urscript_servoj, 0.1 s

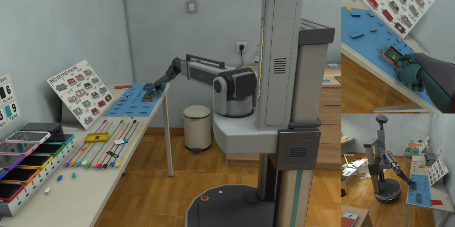R joints 61 87 77 36 -65 -64, 443 -486 794, 8 -1 -100, 99 -11 8, 0, tips 33 78 94, 29 116 113, 6 29 74, -8 26 69, -19 29 65. Torso joints 517. Base. Camera 212 1179 1405, 10 -91 -40, -99 -7 -7
servoj([1.0678, 1.5116, 0.077, 0.6369, -1.1316, -1.1231])
rq_move(255)
set_thumb([0.033, 0.078, 0.094])
set_index([0.029, 0.116, 0.113])
set_middle([0.006, 0.029, 0.074])
set_ring([-0.008, 0.026, 0.069])
set_little([-0.019, 0.029, 0.065])
set_torso([0.517])
set_base([0.000, 0.000, 0.0000])

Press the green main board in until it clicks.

servoj([1.0529, 1.5298, 0.081, 0.5791, -1.1540, -1.0849])
set_index([0.028, 0.103, 0.119])
set_little([-0.018, 0.029, 0.065])
